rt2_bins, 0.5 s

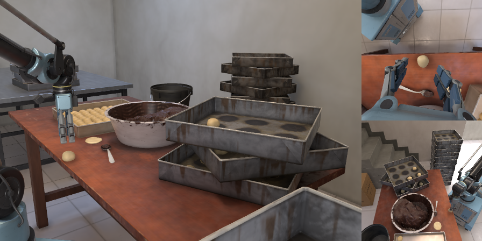R 627 -45 99, 0 0 -100, 86 50 0, 78. Camera -457 -601 478, 95 12 -27, 13 -99 0

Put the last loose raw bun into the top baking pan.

0 130 130 113 128 128 146 90
